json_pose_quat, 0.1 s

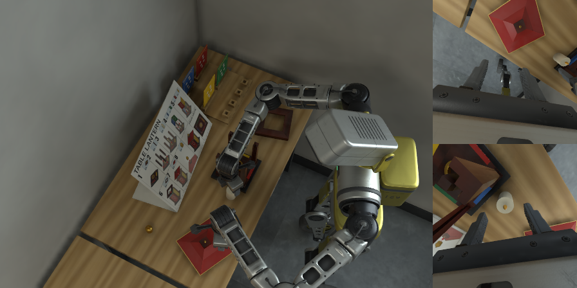R 439 -29 99, -7 -5 -100, -62 78 0, 68. L 449 220 238, 0 0 -100, 0 -100 0, 60. Base. Camera 404 699 1856, 5 -45 -89, -100 -10 -1
{"right": {"position": [0.439, -0.029, 0.099], "rotation": [0.039, 0.330, -0.943, 0.012], "gripper": 0.068}, "left": {"position": [0.449, 0.220, 0.238], "rotation": [0.000, -1.000, 0.000, 0.000], "gripper": 0.060}, "base": [0.000, 0.000, 0.000]}

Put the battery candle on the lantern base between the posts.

{"right": {"position": [0.439, -0.029, 0.065], "rotation": [0.038, 0.330, -0.943, 0.012]}, "left": {"position": [0.450, 0.220, 0.238]}}
